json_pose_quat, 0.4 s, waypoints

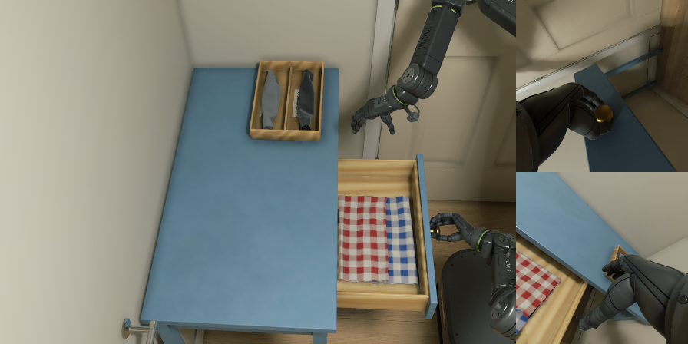R 504 -189 913, 0 0 -100, 100 -7 0, 81, tips 13 -11 103, 18 89 104, 3 90 105, -11 90 102, -23 87 86. L 331 -2 704, 93 0 -37, 0 100 0, 13, tips 12 -27 104, 18 -54 105, 3 -52 104, -10 -50 101, -23 -51 92. Base. Camera 628 892 2154, 11 -60 -79, -99 -9 -8
{"right": {"position": [0.504, -0.189, 0.913], "rotation": [0.003, -0.731, -0.682, 0.001], "gripper": 0.081, "thumb": [0.013, -0.011, 0.103], "index": [0.018, 0.089, 0.104], "middle": [0.003, 0.090, 0.105], "ring": [-0.011, 0.090, 0.102], "little": [-0.023, 0.087, 0.086]}, "left": {"position": [0.331, -0.002, 0.704], "rotation": [0.560, 0.002, 0.829, 0.000], "gripper": 0.013, "thumb": [0.012, -0.027, 0.104], "index": [0.018, -0.054, 0.105], "middle": [0.003, -0.052, 0.104], "ring": [-0.010, -0.050, 0.101], "little": [-0.023, -0.051, 0.092]}, "base": [0.000, 0.000, 0.000]}

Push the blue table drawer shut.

{"right": {"middle": [0.003, 0.090, 0.106], "little": [-0.024, 0.088, 0.086]}, "left": {"position": [0.388, -0.003, 0.705], "rotation": [0.559, -0.001, 0.829, 0.000], "gripper": 0.012, "thumb": [0.013, -0.029, 0.104], "index": [0.017, -0.054, 0.105], "middle": [0.003, -0.054, 0.105], "ring": [-0.010, -0.050, 0.102], "little": [-0.023, -0.052, 0.092]}}
